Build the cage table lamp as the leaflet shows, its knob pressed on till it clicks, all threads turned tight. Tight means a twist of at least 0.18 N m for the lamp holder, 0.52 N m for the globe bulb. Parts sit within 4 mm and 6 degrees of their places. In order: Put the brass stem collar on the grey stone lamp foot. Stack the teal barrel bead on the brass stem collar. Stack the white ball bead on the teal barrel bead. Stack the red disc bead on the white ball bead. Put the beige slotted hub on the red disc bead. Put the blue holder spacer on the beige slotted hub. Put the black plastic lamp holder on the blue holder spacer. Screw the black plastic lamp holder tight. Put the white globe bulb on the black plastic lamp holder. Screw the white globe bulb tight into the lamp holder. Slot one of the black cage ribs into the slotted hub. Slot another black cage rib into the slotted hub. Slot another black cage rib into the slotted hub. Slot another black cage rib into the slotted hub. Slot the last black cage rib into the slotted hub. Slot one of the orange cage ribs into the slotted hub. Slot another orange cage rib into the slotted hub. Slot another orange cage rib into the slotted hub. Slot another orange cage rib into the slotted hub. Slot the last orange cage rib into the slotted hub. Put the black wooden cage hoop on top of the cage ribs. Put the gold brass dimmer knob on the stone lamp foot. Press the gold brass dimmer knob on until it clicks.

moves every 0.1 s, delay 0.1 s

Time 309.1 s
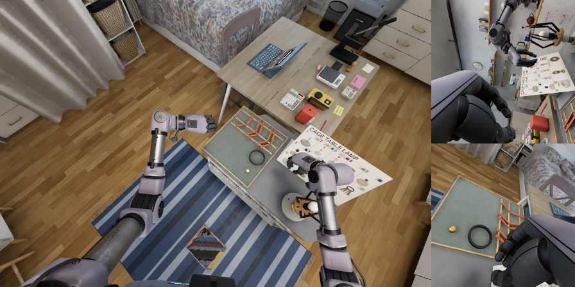C568 R592688293507599489455513588012t515533624i522560625m505561626r489540566l473538559e590644199 L498665339564561546424545546005t515468625i522439625m505457574r489460566l473462559e444643251 E505569

R500500500 B512495472
B518492458
B523489445
B526486436
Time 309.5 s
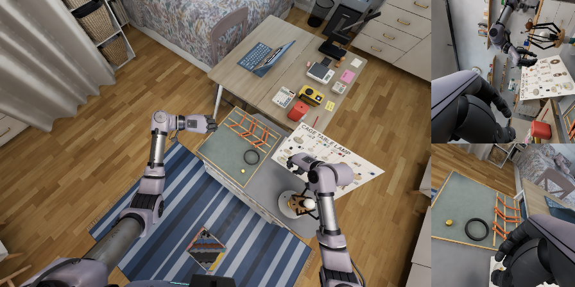C568 R593689290507599489457513589012t515533624i522560625m505561626r489540566l473538559e589645196 L500666338565561545425545548005t515468625i522439625m505457574r489460566l473462559e445644251 E505569

B529484429
B530484427
B531485426
B529487431
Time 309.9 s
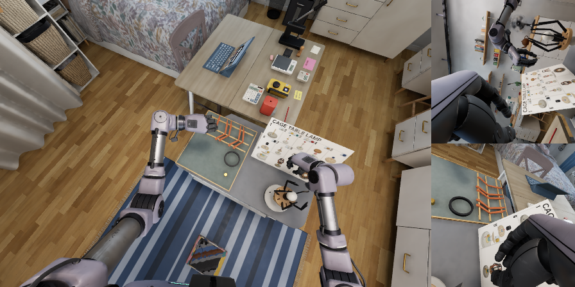C569 R594688289507599489457513590012t515533624i522560625m505561626r489540566l473538559e590644194 L502665338566561544425545549005t515468625i522439625m505457574r489460566l473462559e446643251 E505569

B526489439
R499501499500500500500 B522491447
B517493460
B511495473
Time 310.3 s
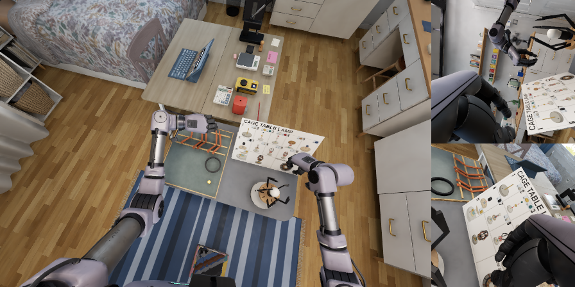C569 R593688291507599490456512589012t515533624i522560625m505561626r489540566l473538559e590644196 L500665338565561545425545548005t515468625i522439625m505457574r489460566l473462559e445643251 E505569

B505498488
B504500492
B508502482
B515502467
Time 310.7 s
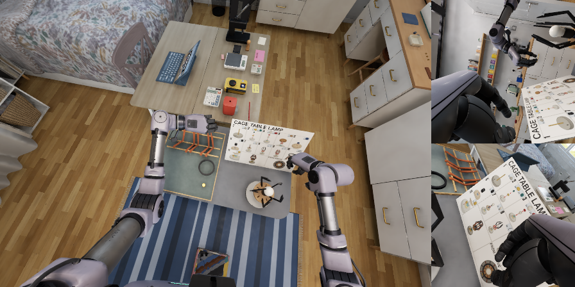C568 R590690291507599489455512588012t515533624i522560625m505561626r489540566l473538559e588645196 L497666337564561546424545547005t515468625i522439625m505457574r489460566l473462559e443644249 E505569

B522502452
B527501441
B530500433
B532500429
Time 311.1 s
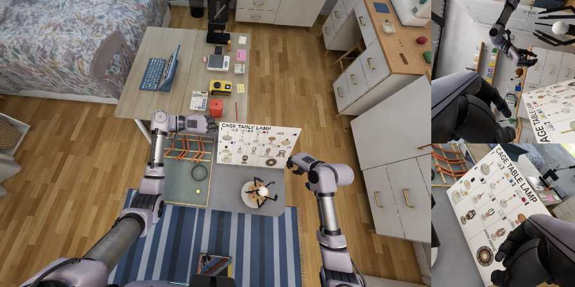C569 R590690292507599490456512589012t515533624i522560625m505561626r489540566l473538559e587646197 L497667339565561545425545548005t515468625i522439625m505457574r489460566l473462559e442645253 E505569

B533502427
B533503429
L499500500 B531503433
B526502441
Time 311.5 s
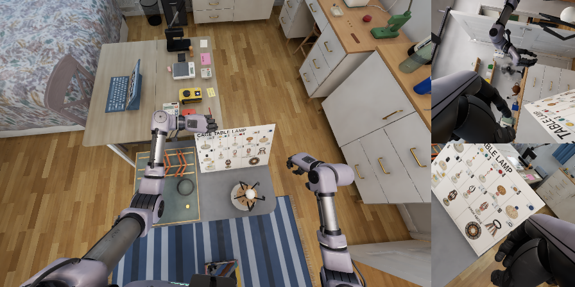C569 R595689290507599490456512589012t515533624i522560625m505561626r489540566l473538559e592644195 L502665337565561545425545548005t515468625i522439625m505457574r489460566l473462559e447643250 E505569

B521502451
B516502464
B511502477
hold
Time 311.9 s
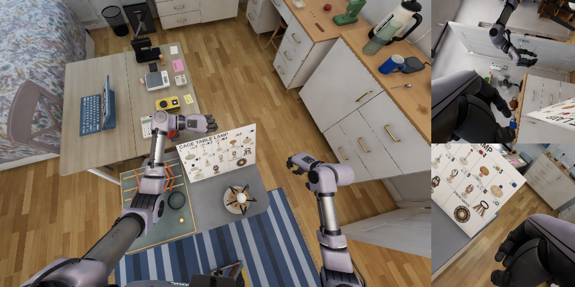C568 R595690294507599490456512589012t515533624i522560625m505561626r489540566l473538559e592645199 L502667341565561545424545547005t515468625i522439625m505457574r489460566l473462559e447645253 E505569

hold
hold
hold
hold
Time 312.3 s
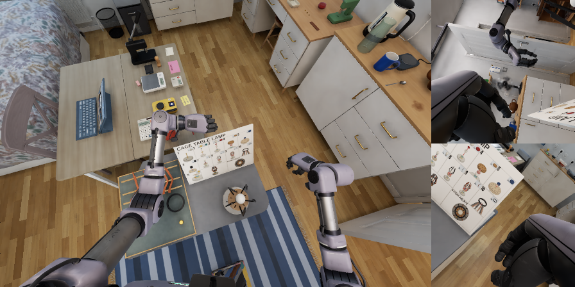C568 R589689292507599489455513588012t515533624i522560625m505561626r489540566l473538559e587644198 L495665338565561546424545547005t515468625i522439625m505457574r489460566l473462559e441643251 E505569

hold
L499501498
L493504491497497501500
L486508482493495502500
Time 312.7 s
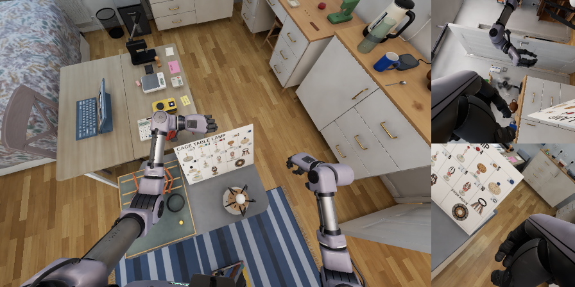C568 R589689293507599490455513588012t515533624i522560625m505561626r489540566l473538559e587644198 L495666338564561546424545546005t515468625i522439625m505457574r489460566l473462559e441644251 E505569

L479512472490492503500
L474515467488490504500
L470518464487488504500
L468520463487487504500
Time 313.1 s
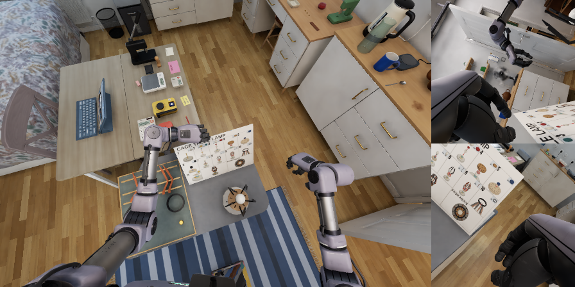C568 R589689293507599489455513588012t515533624i522560625m505561626r489540566l473538559e587644198 L485671326555572543416547528005t515468625i522439625m505457574r489460566l473462559e435649237 E505569

L467522465487487504500
L467524468487487504500
L465526470487486504500
L465528471488485504500
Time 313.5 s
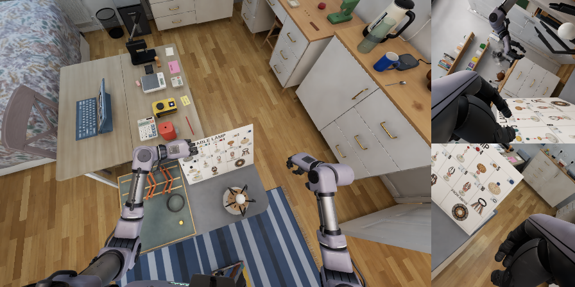C568 R589689293507599489455512588012t515533624i522560625m505561626r489540566l473538559e587644198 L470682311542583538410545502005t515468625i522439625m505457574r489460566l473462559e424651218 E505569

L465531474488485505500
L465533477487484505500
L465534482487484504500
L466537485487483504500
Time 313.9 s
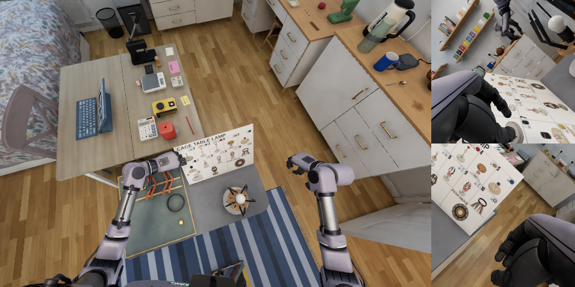C568 R589689293507599489455512588012t515533624i522560625m505561626r489540566l473538559e587644198 L454695300528591529411536473005t515468625i522439625m505457574r489460566l473462559e413648204 E505569

L467540489487482505500
L469543493487481505500
L472544497488480506500
L474545500488480506500
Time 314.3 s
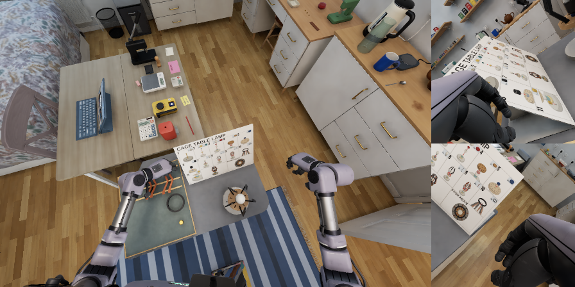C568 R589689293507599490455513588012t515533624i522560625m505561626r489540566l473538559e587644198 L440713295516597516420523444005t515468625i522439625m505457574r489460566l473462559e410646199 E505569

L478545501489480506500
L483542502491483506500
L491535502494488505500
L496527502497493503500
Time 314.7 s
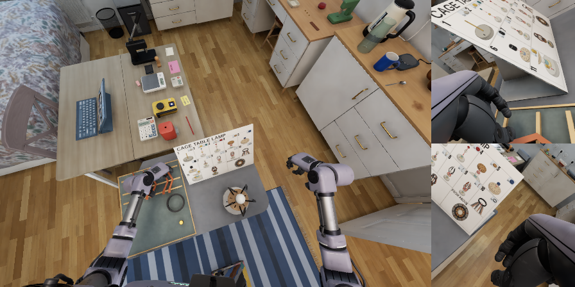C568 R589689293507599490455513588012t515533624i522560625m505561626r489540566l473538559e587644198 L430732295506600504437507422005t515468625i522439625m505457574r489460566l473462559e416649203 E505569

L499514501
L500505500
hold
L501500500
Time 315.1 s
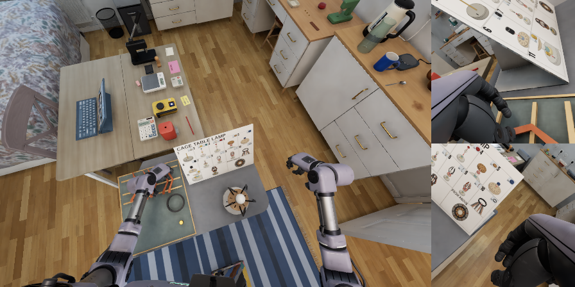C568 R589689293507599490455513588012t515533624i522560625m505561626r489540566l473538559e587644198 L429737295504600503440505420005t515468625i522439625m505457574r489460566l473462559e420650207 E505569

L500501501
L499507500
L499512498500499500500
L500514498
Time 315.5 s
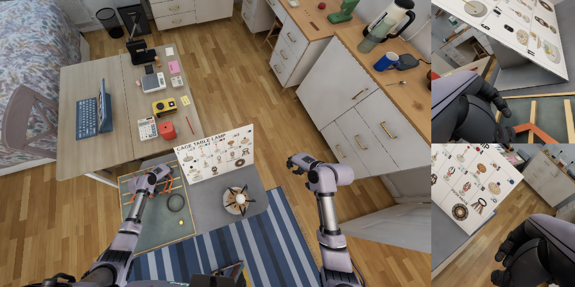C568 R589689293507599490455513588012t515533624i522560625m505561626r489540566l473538559e587644198 L429739295504600503440505420005t515468625i522439625m505457574r489460566l473462559e420650207 E505569

L500513499
L500511501500500501500
L500509500t500497500i500501500
Lt500494500i500505500
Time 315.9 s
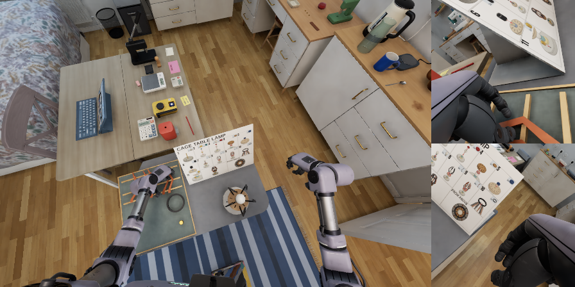C568 R589689293507599490455513588012t515533624i522560625m505561626r489540566l473538559e587644198 L429744295504600503441504419005t515468625i522439625m505457574r489460566l473462559e421650210 E505569

hold
Lt500495500i500505500
Lt500497499i500503499
Lt501492497i500507497m500500498r500500499l500500499
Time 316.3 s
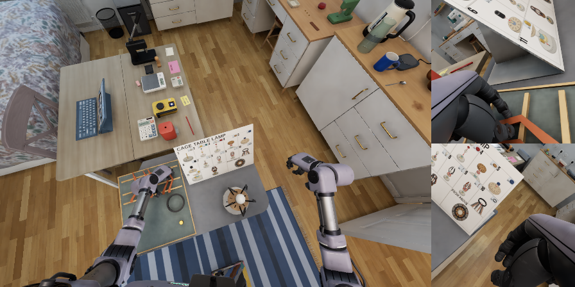C568 R589689293507599490455513588012t515533624i522560625m505561626r489540566l473538559e587644198 L429745295503600503441504419000t515464625i521442626m505457574r489460566l473462559e422650211 E505569

Lt501487495i499512495m500500497r500500497l500500497
Lt502487495i499512495m500500497
Li499513495m500500497r500500497
Lm500500497r500500497l500500498
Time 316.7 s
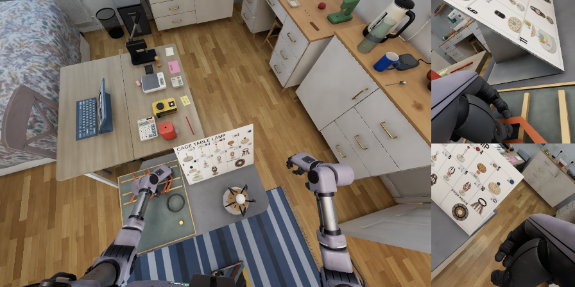C568 R589689293507599489455513588012t515533624i522560625m505561626r489540566l473538559e587644198 L429745295503600503441504419000t514462624i521443625m505457571r489460563l473462556e422650211 E505569

Lm500500497l500500498
Lm500500497r500500497l500500498
Lt504488496m500500497r500499497l500499498
hold
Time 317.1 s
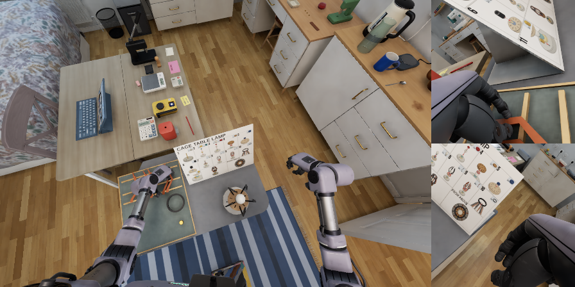C568 R589689293507599489455513588012t515533624i522560625m505561626r489540566l473538559e587644198 L429745295503600503441504419000t514462624i521443625m505456567r489459559l473462554e422650211 E505569

Lm500500497r500499498l500499498
R498500500500499501500t500499500i500502500m500501500 L500499500
R490498500502493503500 L500491500
R480496501505486506500 L500480500m500499498r500499499l500499499
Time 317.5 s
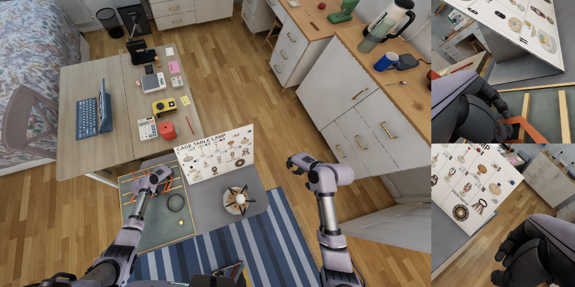C568 R588689293506599490453512588013t515533624i522561625m505561626r489540566l473538559e587644198 L429744295503600503441504419000t514462624i521443625m505456564r488458557l473461552e422650211 E505569

R470494501507480510500 L502472498503501500500
R461492501509475512500 L505466496508504500500
R458491501512472512500 L514462490518507500500
R456492501514471513500 L522459486527510500500
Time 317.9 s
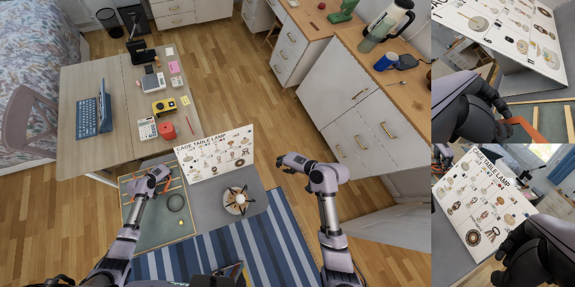C568 R574686294494600502428495569015t515532624i522562625m505561626r489540566l473538559e587644198 L431732294503599511438511422000t514462624i521443625m505455562r488457556l472460551e419649202 E505569

R455492501515470513500 L531459481530510500500
R455491502517471512500 L535461483529510500500
R454491502519472512500 L539464488527511500500
R455492501520473512500 L542468492524512499500
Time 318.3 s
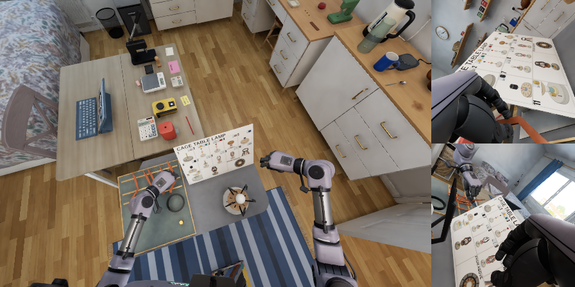C568 R554682295473595518409469528015t515532624i522562625m505562626r489540566l473538559e583646202 L444714289507586550427538443000t514462624i521443625m505455562r488457556l472460551e419644182 E505569

R455492502521474512500 L545471497521516497500
R457493502522476511500 L546476503517520496500
R457493502524477512500 L547479510514524495500
R457493502524479513500 L548482513512527494500
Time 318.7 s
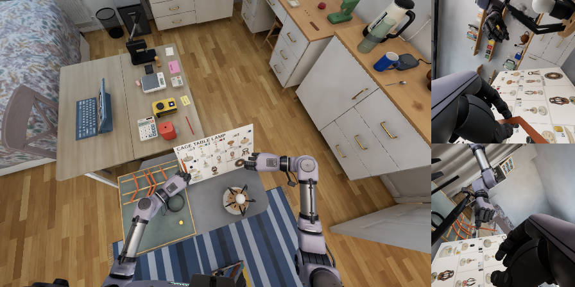C568 R534678296449580532414452481015t515532624i522562625m505562626r489540566l473538559e573649208 L464702289524569569419553475000t514462624i521443625m505455562r488457556l472460551e421643179 E505569

R460494502523482513500 L550484515512530494500
R464495502521485512500 L549486516513531496500
R473496501517488509500 L545488514513529498500t505488496
R482497501512492507500 L539491511512525500500
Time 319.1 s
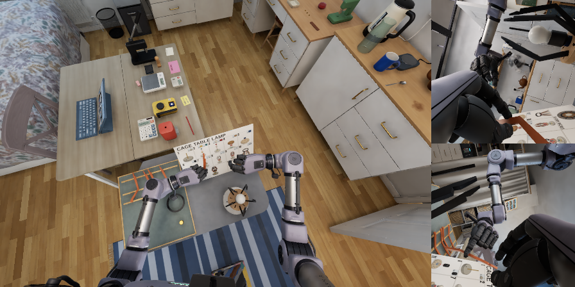C568 R517675297428557539432451445015t515532624i522562625m505562626r489540566l473538559e561651214 L486695294556554563421558520000t514462624i521443625m505455562r488457556l472460551e429650195 E505569

R491499500506496504500 L531493508510520501500
R498500500 L522495506507514501500
L512498503504508500500
hold
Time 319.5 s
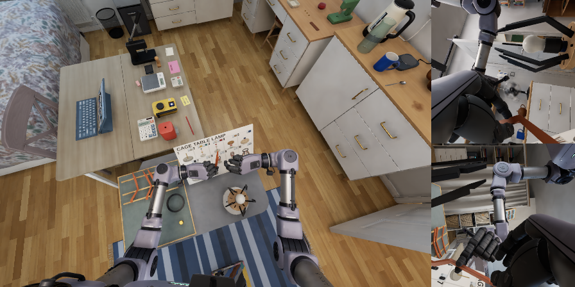C568 R513675297423550539437453438015t515532624i522562625m505562626r489540566l473538559e557651217 L498692297570547554429552547000t516462624i521443625m505455562r488457556l472460551e438652209 E505569

hold
hold
R496501504498499498500
R490503508495499496500
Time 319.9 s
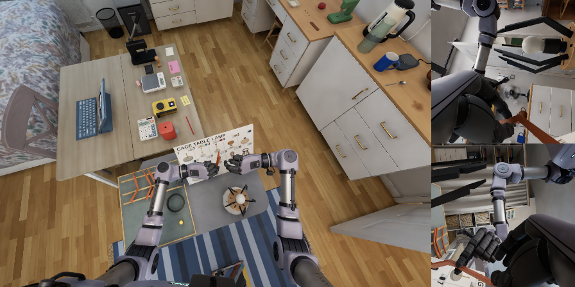C568 R513675297423551539437453438015t515532624i522562625m505562626r489540566l473538559e557651217 L498692297571546553430552548000t516462624i521443625m505455562r488457556l472460551e439652211 E505569

R486504511494499495500
R486505511494499494500
R490504509495499495500
R493502506496499497500
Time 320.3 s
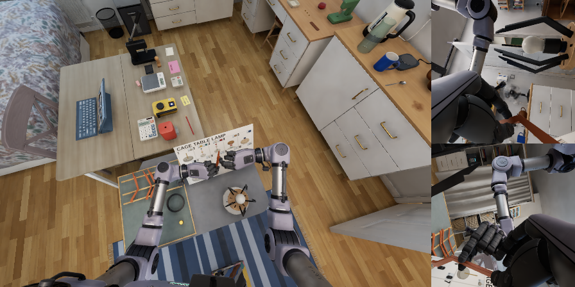C568 R507677301427559533435452441015t515532624i522562625m505562626r489540566l473538559e551650223 L498692297571546553430552548000t516462624i521443625m505455562r488457556l472460551e439652211 E505569

R496502502
R499501501
R500500500500500499500
hold
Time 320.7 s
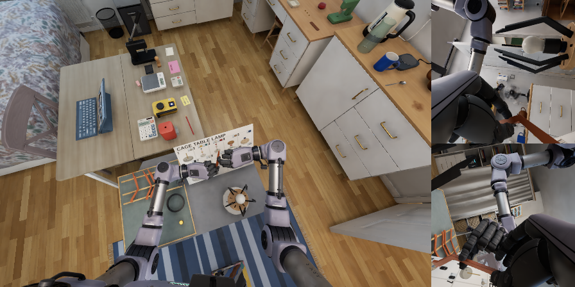C568 R506678302427561531434452442015t515532624i522562625m505562626r489540566l473538559e548649226 L498692297571546553430552548000t516462624i521443625m505455562r488457556l472460551e439652211 E505569

hold
R495504503
R490508505 Lt502488496
R489508505
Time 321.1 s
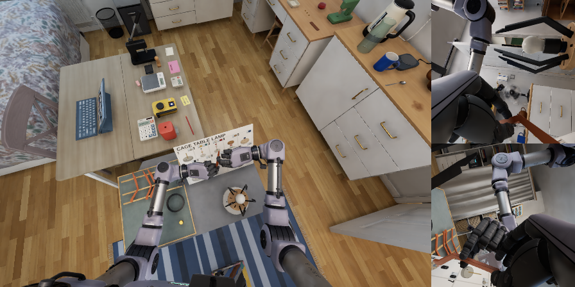C568 R505679303428562531434452442015t515532624i522562625m505562626r489540566l473538559e547649226 L498692297571546553430552548000t516462624i521443625m505455562r488457556l472460551e439652211 E505569

R493506503t500502500i500499500m500498500
R497504501500500500500t500505500i500496500m500494500
Rt500505500
Rt500505500i500496500m500494500
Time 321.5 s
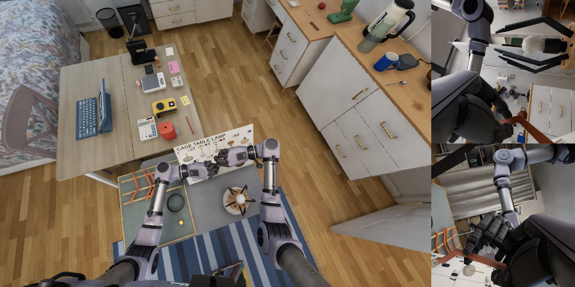C568 R502681304428562531434452442009t515535624i522560625m505558626r489540566l473538559e545648228 L498692297571546553430552548000t515462624i521443625m505455562r488457556l472460551e439652211 E505569

Rt500505500i500496500m500494500
Rt500505500i500496500
Rt500500499i500495500m500499499
Ri500495500
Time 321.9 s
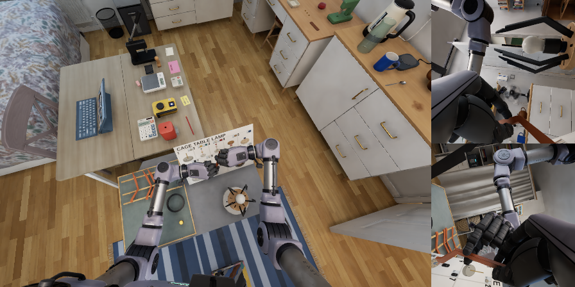C568 R502681304428562531434452442002t515538625i521555625m505554627r489540566l473538559e545648228 L498692297571546553430552548000t515462624i521443625m505455562r488457556l472460551e439652211 E505569

Rt501509497i500498499m500494497
Rt502521494i500494497m500490496r500500498l500500498
Rt503530488i499490494m500486493r500500497
Rt504531486i499487494m500484491l500500497
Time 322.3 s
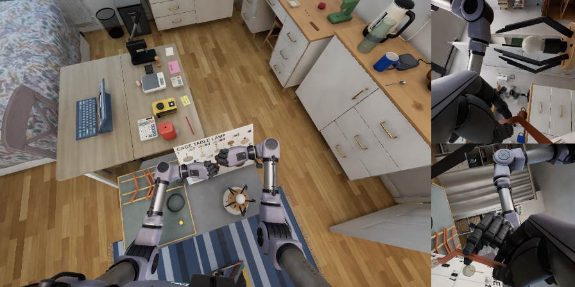C568 R502681304428562531434452442000t515540624i521555625m505553626r489540565l473538558e545648228 L498692297571546553430552548000t515462624i521443625m505455562r488457556l472460551e439652211 E505569

Rt503527487i499485493m500483490r500500497
Rt503522490i499485494m500485491r500500497l500500498
Rt502517493i499487495m500488493l500500498
Rr500500497l500500498
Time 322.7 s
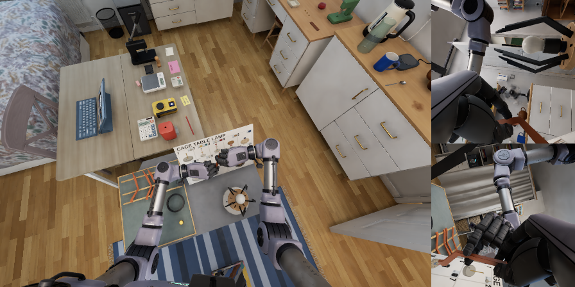C568 R502681304428562531434452442000t515542624i521556625m505552626r489540561l473538555e545648228 L498692297571546553430552548000t514462624i521443625m505455562r488457556l472460551e439652211 E505569

Rl500501498 Lt505488497i499513495
Ri499488495r500501497l500501498
hold
Rt502513495i499491497m500491495l500500499
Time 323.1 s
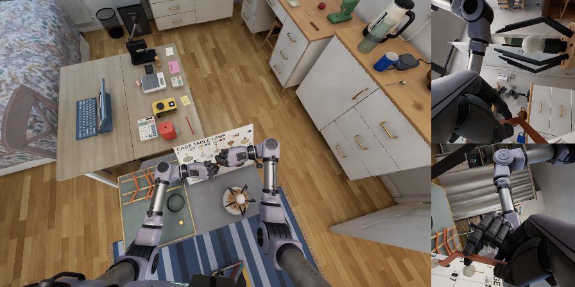C568 R502681304428562531434452442000t515542624i521556625m505552626r488541558l473539553e545648228 L498692297571546553430552548000t515463625i521444625m505455562r488457556l472460551e439652211 E505569

Rt501505498i500497499m500497498r500499501
Rt500499500i500501500m500501500l500500501
hold
Ri500501500m500501500
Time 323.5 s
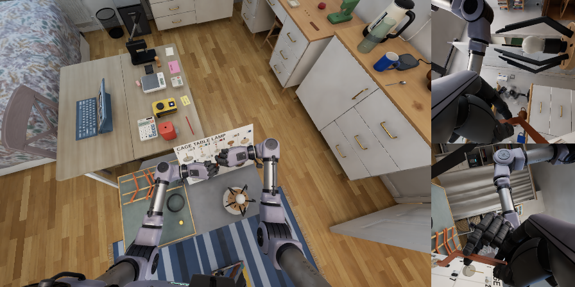C568 R502681304428562531434452442000t515540624i521557625m505554626r489540558l473539553e545648228 L498692297571546553430552548000t515462625i521443625m505455562r488457556l472460551e439652211 E505569

Rt500499500i500501500
Rt500497500i500503500m500503500
Rt500493500i501506500m500509499r500500503l500499502
Rt500493500m500509499r500500505l500499504
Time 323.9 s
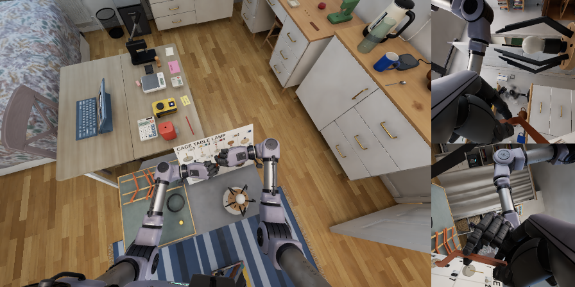C568 R502681304428562531434452442005t515538624i522559625m505556626r489540558l473539553e545648228 L498692297571546553430552548000t515463625i521443625m505455562r488457556l472460551e439652211 E505569

Ri500503500m500505499r500500505l500499504
Rt500498500i500499500r500500504l500500504
Rm500499500r500500503
hold
